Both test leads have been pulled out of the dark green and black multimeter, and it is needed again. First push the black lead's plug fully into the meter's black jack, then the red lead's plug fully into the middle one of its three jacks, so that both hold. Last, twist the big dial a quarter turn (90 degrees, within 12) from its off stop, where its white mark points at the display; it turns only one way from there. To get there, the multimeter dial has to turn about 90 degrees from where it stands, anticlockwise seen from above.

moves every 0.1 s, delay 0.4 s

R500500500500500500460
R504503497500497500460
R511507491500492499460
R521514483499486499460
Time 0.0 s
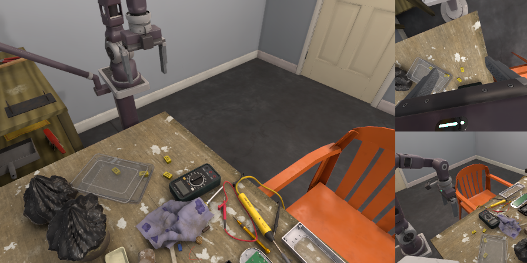C542 R456600433500600500583500555110e423515483

R531520475498480498460
R538524470497475498460
R541526467497472497460
R543527465497471497480
R543528464496470497500
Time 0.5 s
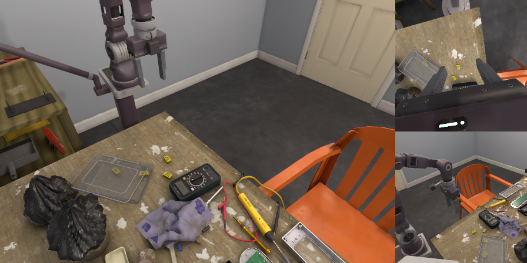C542 R460603429501600500577500563070e427515478

R544528464496470497500
R543528465495471497500
R543528465495471498500
R543528465495471498500
R544528464495470498500
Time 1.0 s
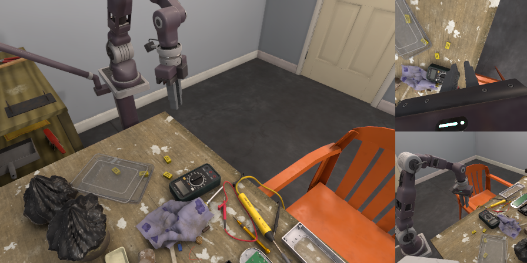C542 R480616413505600497540501592017e444522460

R543527464494471498500
R543528465494472498500
R542530466494472498500
R538533468494475498500
R534537472494479498500
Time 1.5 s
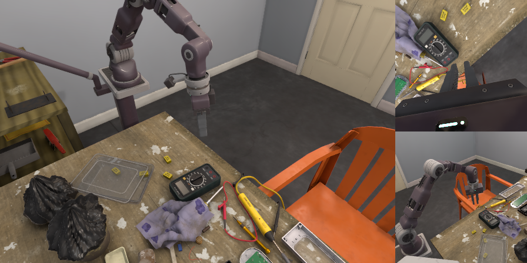C542 R502630396509599495490506599017e458538442

R528538478495485499500
R520536484497490499500
R512530490498495499500
R507522494
R504512497
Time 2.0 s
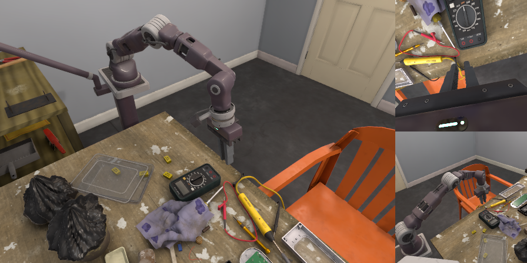C542 R522648379514599491447515583017e469561428

R501505499
hold
hold
hold
R502507498499498501500
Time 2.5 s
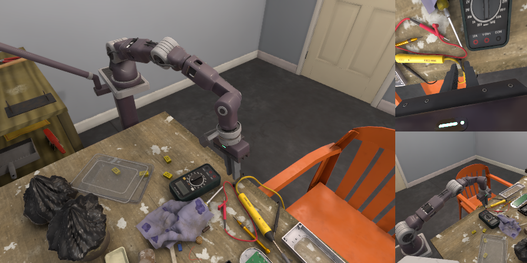C542 R527660376515598490441517579017e474576425

R503514497498497501500
R504518497498497501500
R503518497
R503516498
R502512498
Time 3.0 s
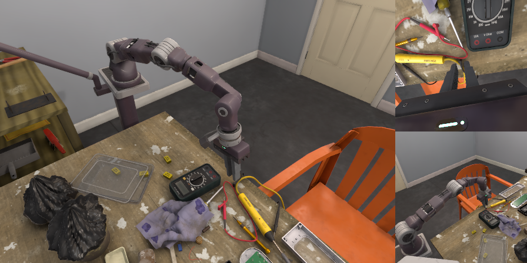C542 R527661375515598490440517578017e475577425

R501507499
hold
hold
R500500500500500500483
hold
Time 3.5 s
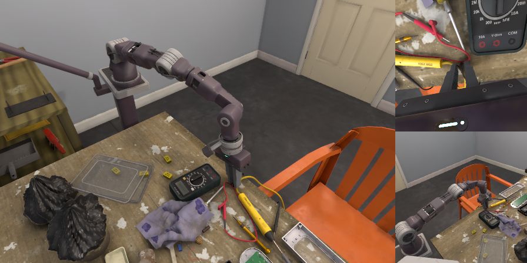C542 R529669374514598489438518577017e477585425

hold
hold
R500500500
hold
hold
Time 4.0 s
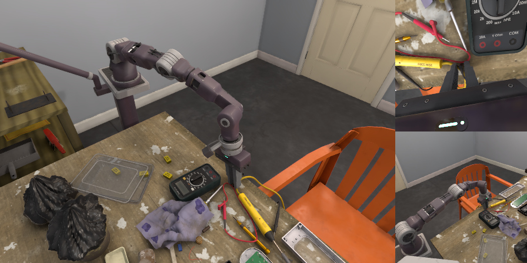C542 R529669374515598489438518577014e477585425

hold
hold
hold
R500489500
R498477501
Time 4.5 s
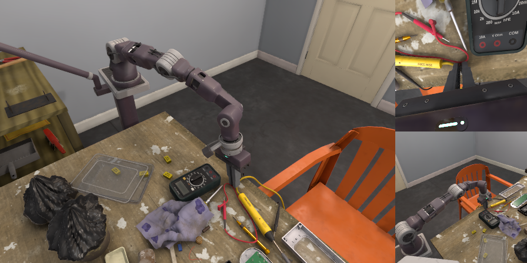C542 R529669374515598489438518577008e477585425

R492466504501500501500
R484463509502501503500
R471471516505503506500
R459484522507505508500
R457494524508505508500
R462499521507504508500
R473504515505503506500
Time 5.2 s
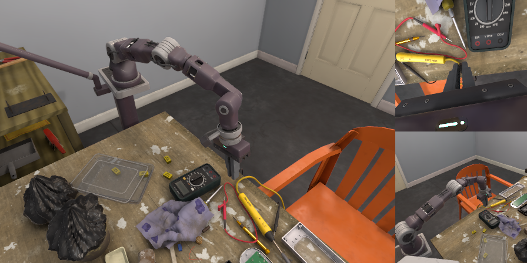C542 R526658376513599489439517577008e474574426

R483507509503502504500
R493506505
R498503502
hold
hold
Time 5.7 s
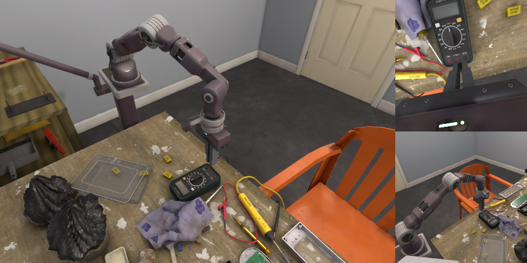C542 R508654385501600499443502582008e467561427

hold
hold
hold
hold
hold
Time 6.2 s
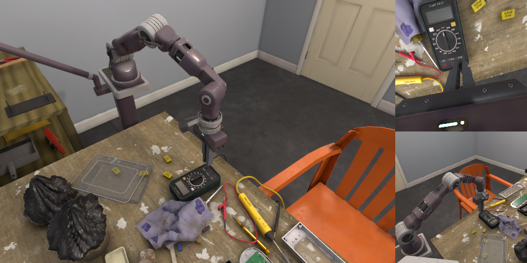C542 R506655387500600500444500583008e467561427

R500506500
R499511500501501499500
R499512500
R500509499
R500507500
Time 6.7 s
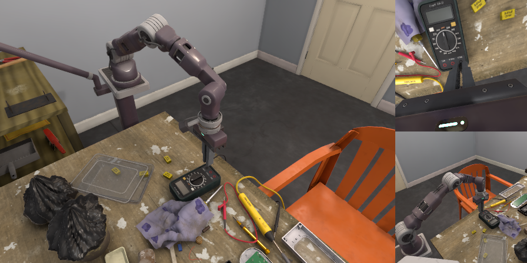C542 R506655387500600500444500583008e467561427

R500506500
R500507500
R500509500
R500508500
hold
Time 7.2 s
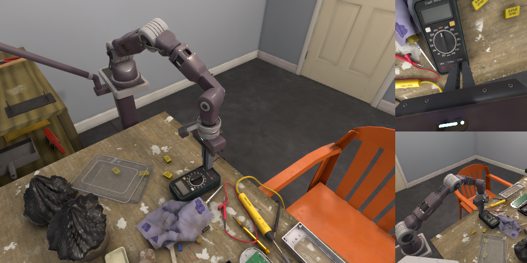C542 R506660386501600501444500583008e467563426

hold
R500500500
R500496500
hold
R500496500
hold
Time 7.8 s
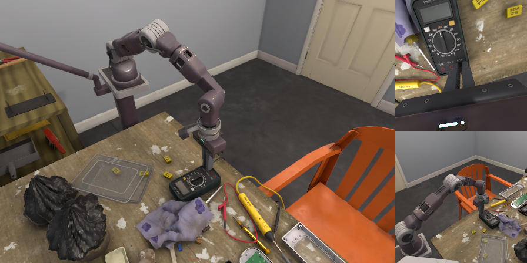C542 R506661386501600501445500583008e467564425

hold
hold
R500502500
R500504500500500500510
R500503500500500500508
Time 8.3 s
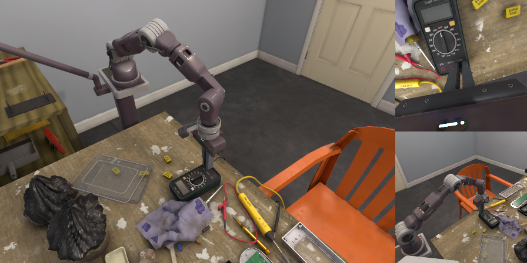C542 R506660387501600501444500583008e467563425

hold
hold
hold
hold
hold
hold
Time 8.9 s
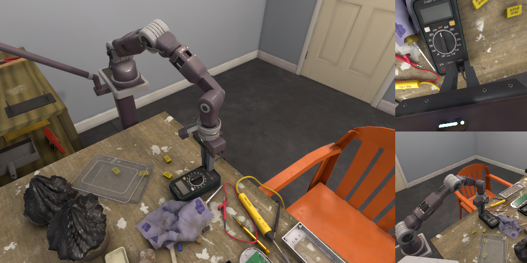C542 R506661386501600501444500583018e467564425

R500490499
R501481495499499499500
R505482477494498496500
R508490459490497493500
R510498446487497491500
R512502443486497491500
R511506449487497492500
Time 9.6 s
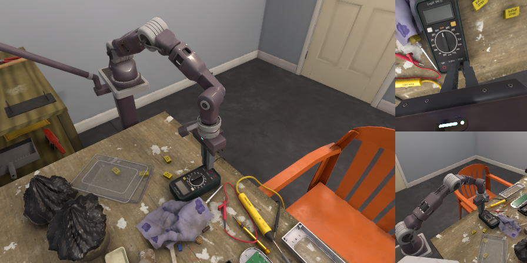C542 R506657386501600500444501583016e467562426

R509509459489498493500
R507512474493499495500
R505513485496499498500
hold
R501503498
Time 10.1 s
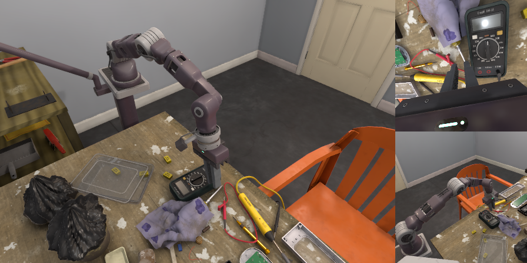C542 R511656362514597482442523578016e465569421

hold
hold
R502507498499501500500
R503514496498502500500
R504518495498502500500
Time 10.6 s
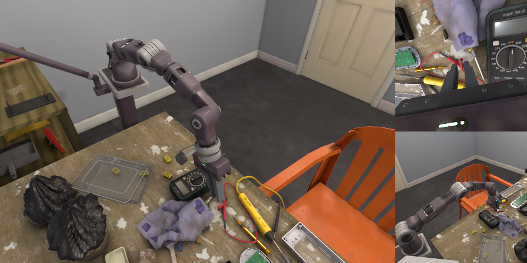C542 R513660355519595476441531575016e465575419

R503517495
R503515496499501500500
R502512497
hold
hold
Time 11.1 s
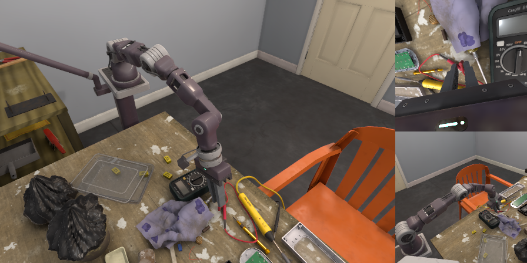C542 R514665353518595473443532576016e467579418

hold
R500500500500500500484
hold
hold
hold
hold
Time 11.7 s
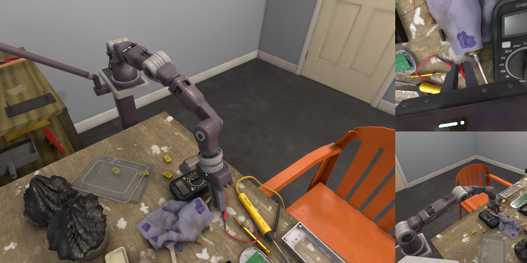C542 R515669352518594472444533576016e468583418

hold
hold
hold
R500491501
R500479502
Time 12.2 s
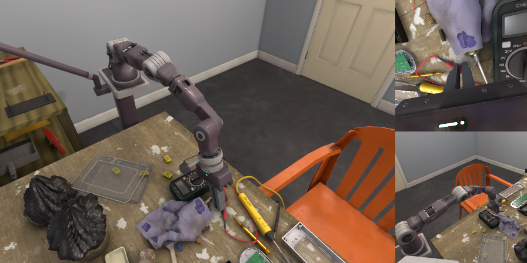C542 R515669352518594472444533576008e468583418

R499466504501503500500
R498461508503507499500
R497470516507517498500
R496484523511527498500
R495495526513532498500
R495498527513534498500
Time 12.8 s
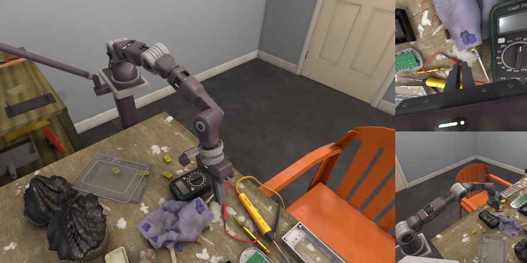C542 R515660353517595472446533577008e468578419

R494500528512534499500
R495499528511534500500
R494499527511534501500
R495499527511534502500
R495499525509532503500
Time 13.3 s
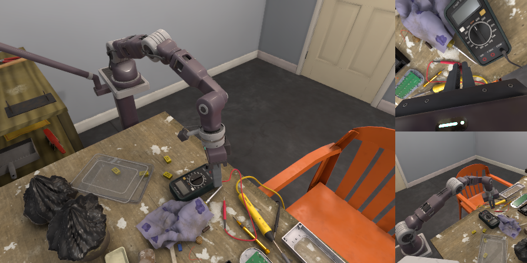C542 R512653365511598483491518598008e469570423

R496500522507528503500
R497504515505520503500
R498508509504512502500
R499507504
hold
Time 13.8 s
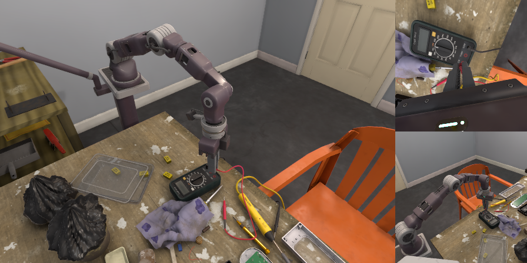C542 R510653378502600496546502589008e472567428

hold
hold
R500506500
R500511500500500501500
R500512500
R500509500
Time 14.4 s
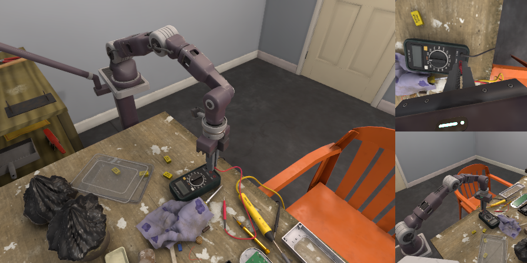C542 R509655381500600500559500581008e474568428

R500507500
R500507500
R500507500
R500509500
hold
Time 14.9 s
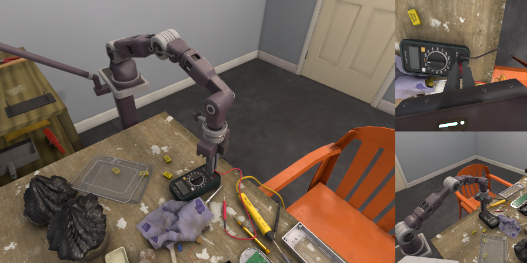C542 R509659381499600500559500581008e475571428

R499506501
hold
hold
R499500501
R499497501
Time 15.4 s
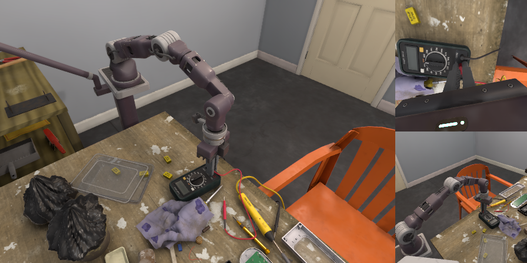C542 R509661381499600500559500581008e475572428

R500496501
hold
R500498500
hold
hold
hold
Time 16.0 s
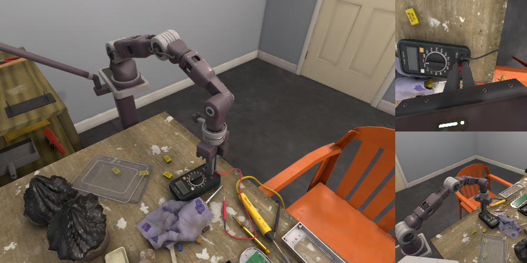C542 R509660381499600500559500581008e475571428

R500501500
R500503500500500501510
R500503500500500501508
hold
hold
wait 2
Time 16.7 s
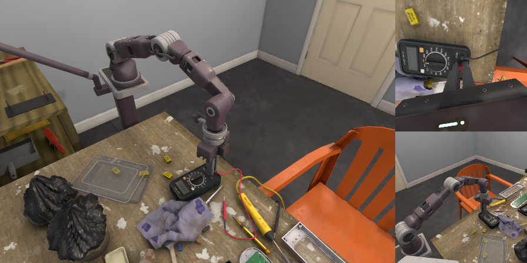C542 R509661381499600501559500581008e475572428

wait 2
R500490499500501500500
R499482499500503500500
R497481498500513499500
R494487497500523500500
R493493496500530500500
R493498496500534500500
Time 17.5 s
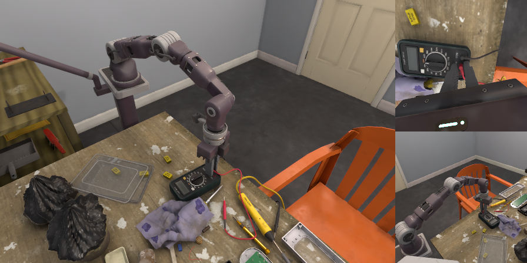C542 R509660381498600501559500581016e475571428

R492500496500535500500
R492500495499534500500
R492500495499534500500
R493501495500534500500
R493500495500534500500
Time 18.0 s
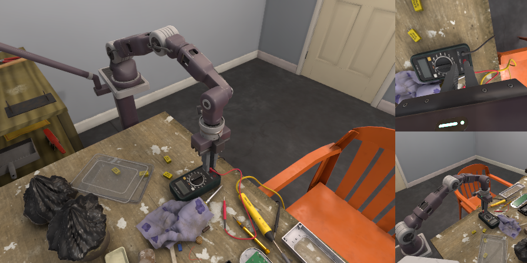C542 R507654380499600501582500557016e474568428

R492500495500534500500
R492500495500534500500
R492500496500534500500
R493500496500534501500
R493500495500533501500
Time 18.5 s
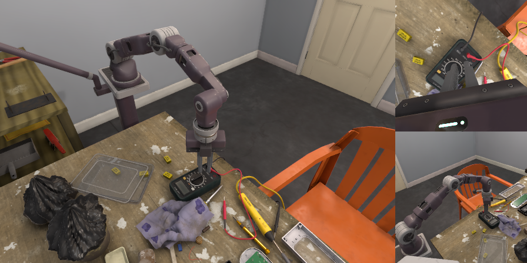C542 R503654377500600501600500495016e474568429

R493501495499531500500
R493501496499527500500
R495500498500521500500
R497500498500514500500
R498500499500507500500
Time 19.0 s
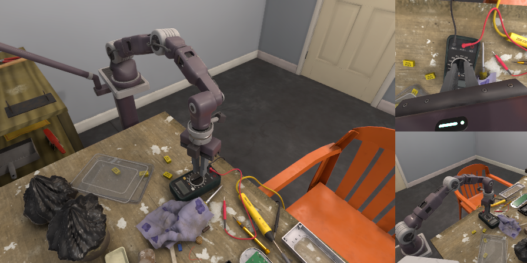C542 R499654375499600501580501440016e474569428

hold
R500500500
hold
hold
R500507501
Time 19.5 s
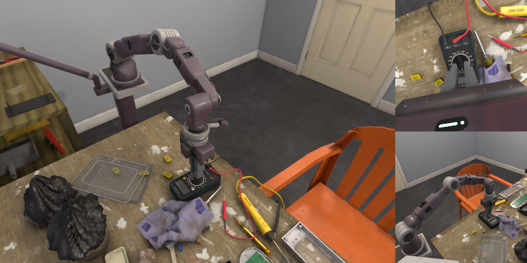C542 R497654374500600500556500417016e474569428

R500515501
R501517501
R501513500
R500508500
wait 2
R500499500500500500484
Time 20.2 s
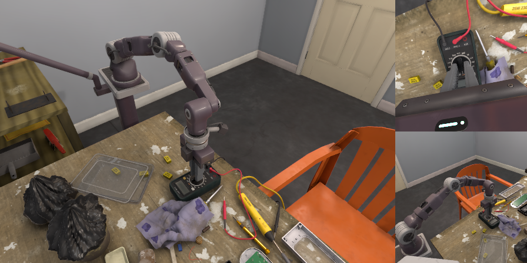C542 R497659374500600500556500417016e475571428

hold
R500500500
hold
hold
hold
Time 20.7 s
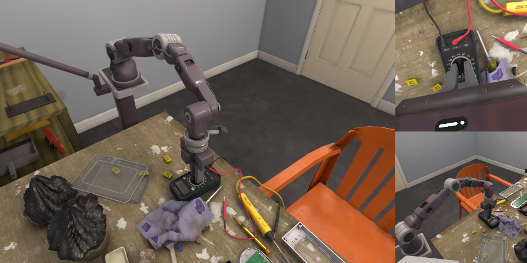C542 R497661374500600500556500417016e475572427

R500502500
R500504500500498500500
R500504500500491500500
R500504500500482500500
R500504500500474500500
R500504500500469500500
R500504500500466500500
R500504500500463500500
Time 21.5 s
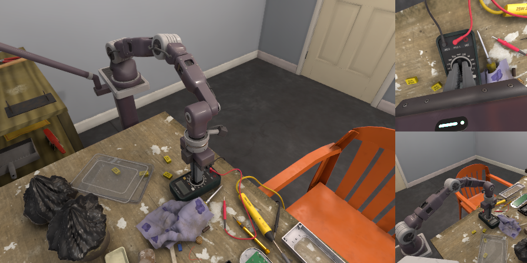C542 R497661374500600500560500420008e475572427

R500504500500461500500
R500504500501461500500
R500504500501461500500
R500504500500462499500
R500504500500464499500
